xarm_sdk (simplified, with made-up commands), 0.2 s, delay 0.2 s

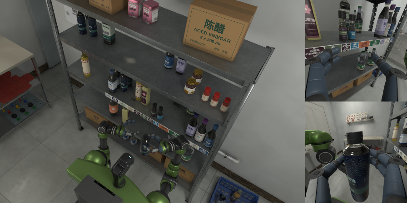R 377 48 1107, -30 96 0, 96 30 1, 55, tips 0 -35 145, 12 37 147, -12 37 147. L 508 229 976, 84 -54 -8, -54 -84 0, 76, tips 0 47 146, 12 -46 147, -12 -46 147. Base. Camera -369 -357 2442, 59 32 -74, 54 -84 8
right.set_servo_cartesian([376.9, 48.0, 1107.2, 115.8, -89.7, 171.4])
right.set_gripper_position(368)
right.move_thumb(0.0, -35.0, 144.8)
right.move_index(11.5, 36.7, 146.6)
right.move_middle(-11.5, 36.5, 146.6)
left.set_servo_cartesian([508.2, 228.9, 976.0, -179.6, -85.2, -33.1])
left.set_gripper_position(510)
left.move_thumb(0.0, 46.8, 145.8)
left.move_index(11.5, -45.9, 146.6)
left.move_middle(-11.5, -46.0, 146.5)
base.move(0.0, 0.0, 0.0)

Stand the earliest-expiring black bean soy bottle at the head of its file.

right.set_servo_cartesian([376.7, 45.5, 1108.2, 102.3, -89.7, 185.0])
right.set_gripper_position(269)
right.move_thumb(0.0, -7.2, 136.8)
right.move_index(11.5, 12.2, 141.5)
right.move_middle(-11.5, 11.9, 141.4)
left.set_servo_cartesian([508.2, 226.5, 976.7, -179.5, -85.2, -33.2])
left.move_thumb(0.0, 46.7, 145.9)
left.move_index(11.5, -46.3, 146.6)
left.move_middle(-11.5, -46.3, 146.5)
base.move(0.1, 11.4, 0.0)
